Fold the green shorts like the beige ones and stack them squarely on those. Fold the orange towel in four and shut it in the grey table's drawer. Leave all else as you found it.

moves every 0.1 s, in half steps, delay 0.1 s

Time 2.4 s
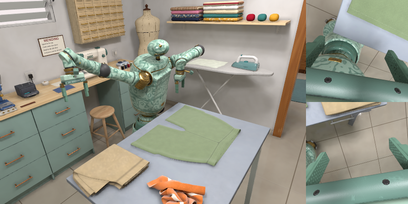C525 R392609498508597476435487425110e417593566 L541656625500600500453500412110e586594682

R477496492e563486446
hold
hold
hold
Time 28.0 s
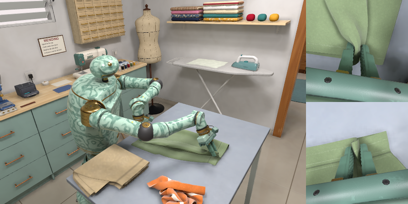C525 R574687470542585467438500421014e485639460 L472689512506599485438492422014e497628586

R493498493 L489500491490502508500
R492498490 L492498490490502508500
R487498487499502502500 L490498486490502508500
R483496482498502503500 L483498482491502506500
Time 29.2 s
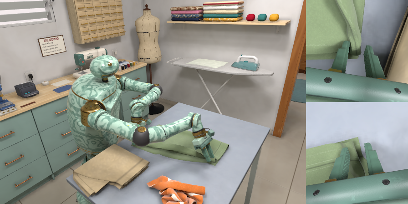C525 R565686459536585461435493425028e480639449 L462688501491594467438469428028e496640586

R469476482500502504500 L483482482494500506500
R461460487503500507508 L485468483495500504511
R455450488505500508500e479468463 L485460483496502502500
R453448489506500509505 L486460484496502502504
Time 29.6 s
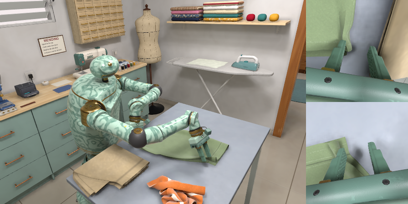C525 R557679456532586462435491425040e476635442 L459682497488592464438464430040e496638583

R443452492511500509500 L497460498500500500500e502478494
R433454497514498511505 L509458513505498496506e503468502
R426456500516498512500 L514458519506498494500e505460508
R426456500517498511505 L514460519506500494504
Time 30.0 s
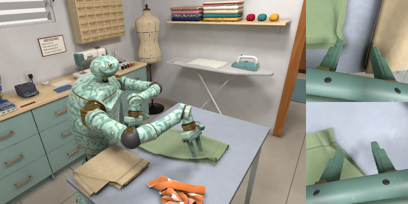C525 R544670455527592470436493423050e468629433 L460674498490593465438467429050e496631583

R426456500519498512500 L515460521506500494500
R426456500519498512504 L516458520508498495505
R428454501517498514500 L516458520508498495500
R431458501516498512500 L513462518505498496500
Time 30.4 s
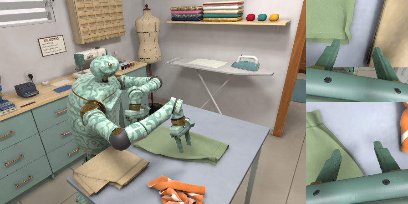C525 R530662454521596481438498422059e461625426 L463666502493595469438472427059e497624585

R456474502511498509500 L507476512504500498500
R483490501
hold
hold
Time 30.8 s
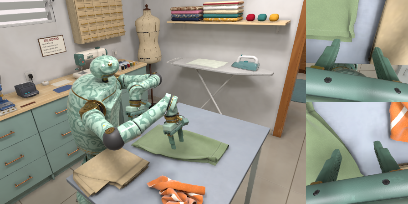C525 R523658454516598487438500421059e456622423 L465662504494596472438474426059e497619586

L499498502
hold
R499498502 B500502497
B500507487
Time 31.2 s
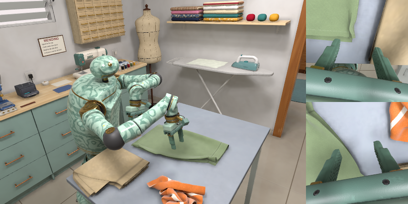C525 R522658454516598487438500421059e456621423 L465662504494596472437474426059e497618586

B501516474
B502524460
B502531448
B503537439
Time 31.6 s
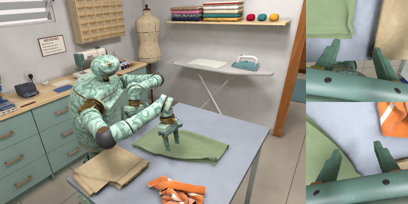C525 R514658451514598486431499427059e447621424 L462662505492596472431474432059e500618584

B504542432
B504545426
B504545424
B504545426
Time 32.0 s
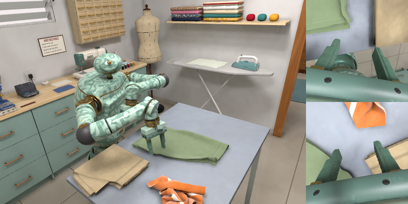C525 R495658445511598483418500443059e425621432 L455662509486596475419474448059e508618579

B504543430
B504538437
B503533446
B501526457
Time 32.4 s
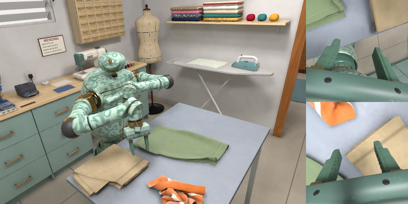C525 R476657443508598481408500460059e404621445 L449662513481596478410474465059e515618571

B501518470
B501509484
hold
hold
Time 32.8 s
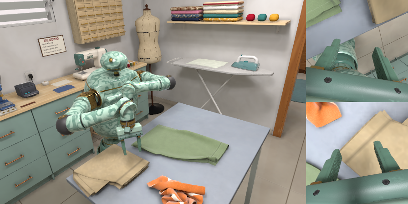C525 R468658443506598481405500468059e395621452 L447662515480596479407474472059e518618567

hold
hold
hold
hold
hold
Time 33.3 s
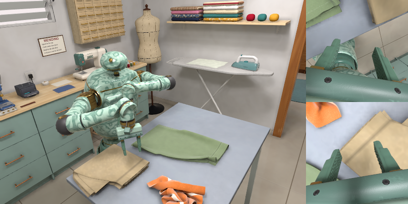C525 R468658443506598481405500467059e395621452 L447662515480596479407474472059e518618567

R501500503500498500500 L503500502
R510504511499486502500 L521502504501506498500
R519508519501472503503 L542506508500514496503
R523510524502464504500 L554508508500516496500
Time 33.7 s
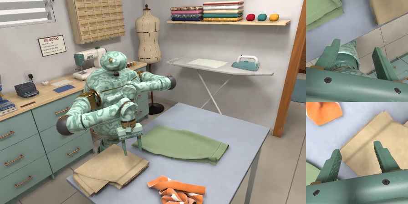C525 R470658444507598481408499461059e396622452 L450663516480596480406475475059e519619568

R523510524501464506500 L556508510503516495500
R520510525500464504500 L554508508503516495500
R520508525501464503500 L554508508502516494500
R523508524501464503500 L553506510502516494500
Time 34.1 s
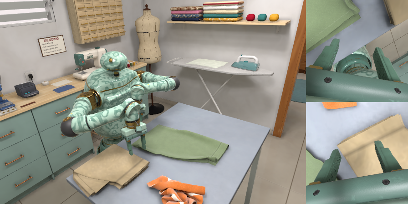C525 R475661450509598484424496435062e400624452 L463665517481597484403479488062e527623575

R523510524501464503500 L553506510502516494500
R521510523501466503500 L554508508502516494500e520520525
R521510523501466506503 L554508508503516495503
R522510526501464506500 L554508508503516495500
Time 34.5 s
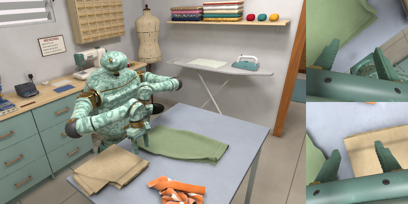C525 R479663454510599487441495419062e404626453 L473666519483598487402483498063e530625579

R522510526501464503500 L554508508502516494500
R521510523501464503500 L554508508502516494500
R521510523501464503500 L554506508502516494500
R520510525501466503500 L554506508502516494500
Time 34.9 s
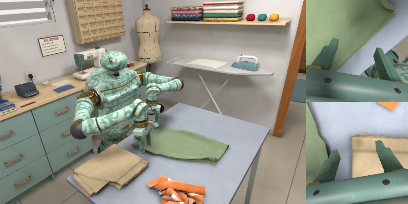C525 R484665459509599490465494406065e409629453 L485668521485598490401486510065e534628584

R520510525500466504500e527518506 L554508508500516496500
R520510525500464504500e531520508 L554508508502516494500
R523510524502464504503 L556508510503516495503
R521508523501466503500 L554506508503516495500
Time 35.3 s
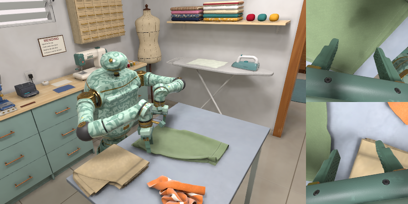C525 R489668464508599493491494401065e415632455 L497670522488599493403490522066e537630589

R520510525500466504500 L554508508502514494500
R520510525500464504500 L552508507502516494500
R521510523501464503500 L554506508502516494500
R521510523501464503500 L554506508502516494500
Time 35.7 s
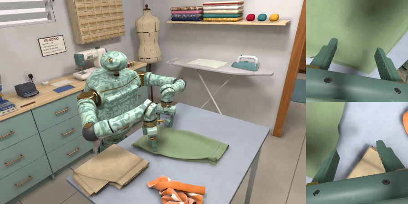C525 R493670469507600495518494402068e421635457 L509672524491599496406493533068e538632593

R520510525501464503500 L554508508500516496500e504520512
R520508525501466503500 L554508508500516496500
R521510523501466503503 L554508508502516494503
R519510522501464506500 L554506508502514494500
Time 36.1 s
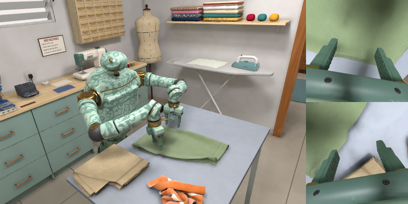C525 R498672474505600498543496410068e427638460 L521674525493600497411495545068e540635596

R518510524501464506500 L554506508502516494500
R520510525501466503500e530518519 L554506508502516494500
R520510525501466503500e529520521 L554506508502516494500
R521510523501464503500 L554508508502516494500
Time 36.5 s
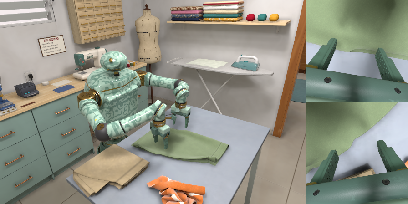C525 R502675479502600500565499424071e433640463 L533675527497600499416498555071e540637598

R519508522501466503500 L550506508502514494500
R510506514499480502500 L530504505500508496500
L511500502
R499498502
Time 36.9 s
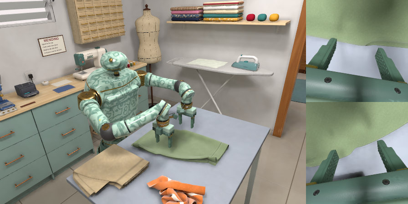C525 R506677482500600500579500438071e438643467 L541677528500600500421500562071e540639599

R499498502 L499498502500500500500
hold
R500502500 L498502499
R498520499 L495520497
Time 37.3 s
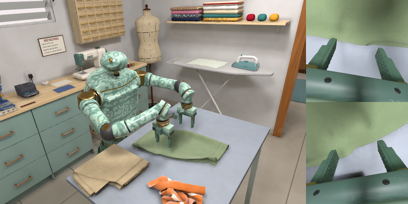C525 R506677482500600500578500438071e438643467 L541677528500600500421500562071e540639599

R497540501 L494540494
R499550502 L494550494
R499550502 L494548494
R499538502 L497538498
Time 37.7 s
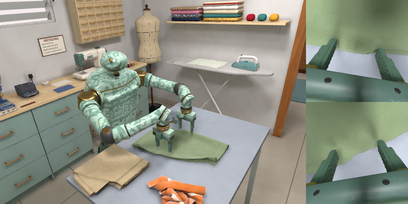C525 R506685482500600500578500438071e437648468 L540685526500600500421500562071e539644598

R500524500 L497526501e493526500
R500518500e498522506 L499518502
R497518501 L499518502
hold
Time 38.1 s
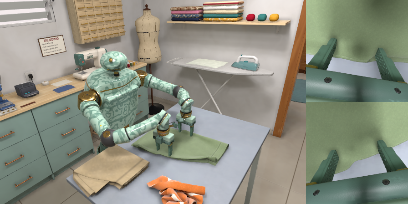C525 R506691482500600500578500438071e437653470 L540691526500600500421500562071e538649598

R500502500 L499506502
hold
hold
R500504500
R500506500500500500490 L499506502502500501490
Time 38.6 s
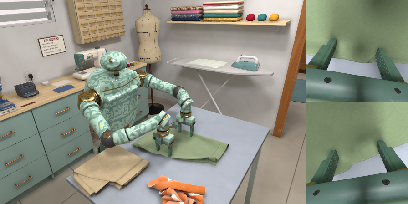C525 R506692482500600500578500438071e437655470 L540691526500600499421501562071e538650598

R500504500500500500490 L499506502502500501490
R498504499500500500503
L499504502502500501503
hold
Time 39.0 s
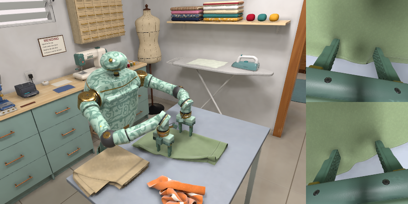C525 R506692482500600500578500438064e437655470 L540691526501600499421501562062e538650598

hold
R500504500500500500490 L500506500500500500490
R500504500500500500490 L500506500500500500490
hold
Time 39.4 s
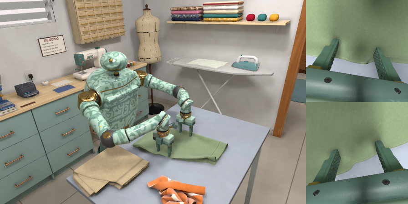C525 R506692482500600500578500438056e437655470 L540691526501600499421501562055e538650598

hold
R500504500499500502493 L499504502501500503493
hold
hold
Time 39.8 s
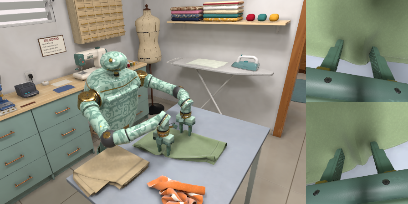C525 R506692482500600500578500438048e437655470 L540691526500600499421501562049e538650598

hold
R498504499500500500492 L499506502502500501492
hold
hold
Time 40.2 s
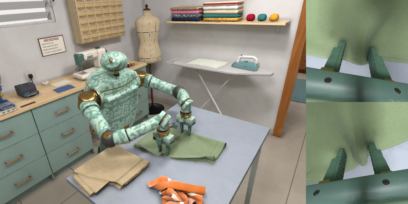C525 R506692482500600500578500438041e437655470 L540691526500600499421500562041e538650598

R500504500500500500493 L499504502500500500492
hold
hold
hold
R500504500500500500492 L501504503502500501493
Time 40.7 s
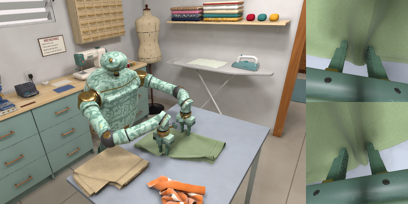C525 R506692482500600500578500438034e437655470 L540691526500600499421501562034e538650598

hold
hold
hold
R498506499500498500492 L500506500500500500490
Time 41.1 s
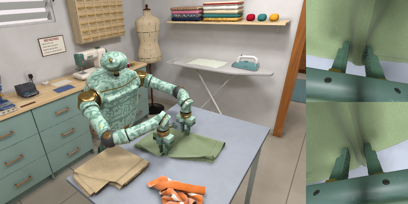C525 R506692482500600500578500438027e437655470 L540691526500600499421500562027e538650598

L500506500500500500490
R500506500
hold
R500506500499500502490 L501506503502500501493
R500506500499500502490
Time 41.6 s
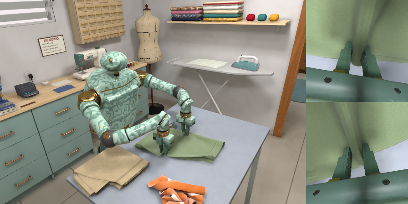C525 R506692482500600500579500438020e437655470 L540691526500600499421501562019e538650598

R498506499500500500500 L502506501
hold
R498506499500500500493 L500506500500500500492
R498506499499500502493
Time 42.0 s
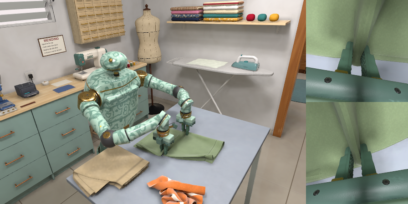C525 R506692482500600500579500438014e437655470 L540691526500600499421500562016e538650598

hold
hold
L502506501502500501493
hold
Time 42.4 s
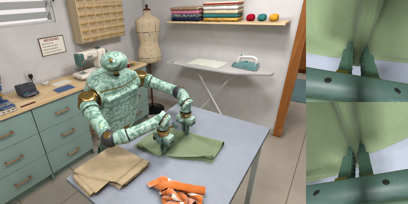C525 R506692482500600500579500438007e437655470 L540691526500600499421501562014e538650598

hold
hold
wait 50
R498488499498500499500 L502488501499500497500
R498470499498500496500 L502472501498500496500
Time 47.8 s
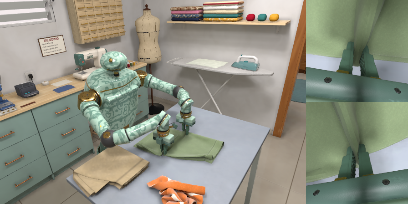C525 R506692482500600500579500438007e437655470 L540691526500600499421500562012e538650598

R501456498496500495500 L500460500496500495494
R500454500496500495500 L500456500496500495495
R500454500496500495500 L502456501496500495495
R501456498 L500458500498500496500
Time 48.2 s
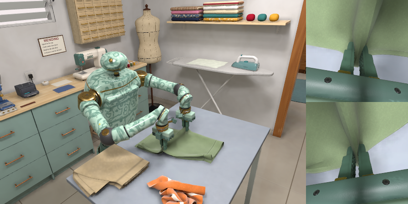C525 R506683482504600497579495438007e436650468 L540683526504600497422505562010e539645599

R500456500497500498500 L500456500498500496500
R498458499496500495500e500478496 L500460500498500496500
R498472499 L502474501498500496500
hold
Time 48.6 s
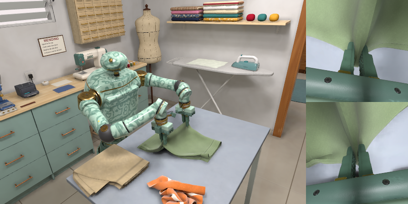C525 R506674482507600495578491439007e437643466 L541674526507600494422509562010e541639599

hold
L499500502
hold
R499494502498500499500 L499494502
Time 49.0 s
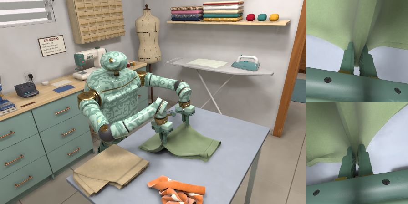C525 R506674482507600495578491439007e437643466 L541674526507600494422509562010e541639599

R502476497494500494500 L504476498494500494500
R506456494489500488500 L508456495490500486500
R506446494488500485500 L506446494489500484500
R506444494488500485500 L508444495489500484500e502482504
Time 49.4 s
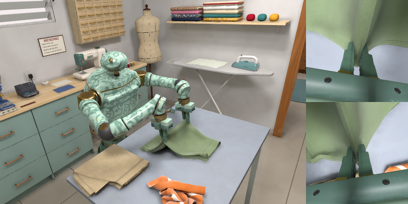C525 R507668481513599490578484439007e436641466 L542668525513599490423517561010e541636600

R507446493486502484500 L508446495486500484500
R507446493487500482500 L508446495486500484500
R506446494489500484500e499484497 L508444495489500484500
R506448494488500485500e503484499 L506448494488500485500
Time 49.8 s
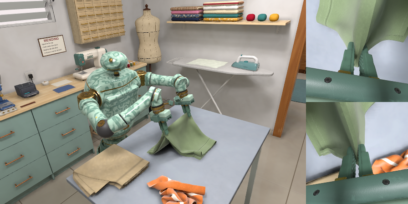C525 R509657480525595481575469441007e436636464 L543657524524595480425531559010e542632601

R504466498 L505466496492500490500
hold
R498498499498500499500
hold
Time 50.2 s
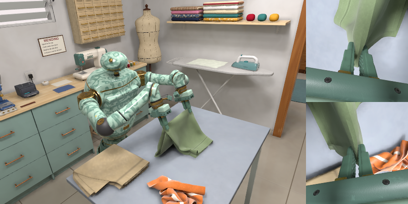C525 R510651479529593477573463443007e436633464 L544651523529593476427538557010e542629601

hold
hold
R499496502 L499498502
R499488502e492474497 L499490502e498478506
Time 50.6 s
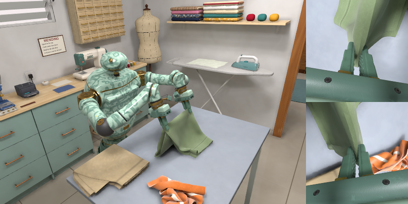C525 R510651479530593477573462443007e436634464 L544651523529593476427538557010e542629601

R496476502e482446498 L498474503e496450514
R495460504e477428502 L495458504498500499500e489434517
R495448504e479422508 L495448504e486428515
R497440501e482420510 L498442503e484426511
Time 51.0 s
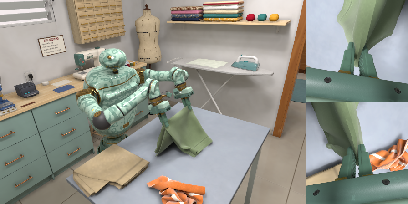C525 R509643479530593476573462443007e432619465 L544643523530592476427538557010e540616604

R497446501e485428512 L499446502e485434509
R499450502e488438511 L499450502e484442506
R499458502e490448512 L499456502e485450505
R499456502e490448512 L499456502e485450505
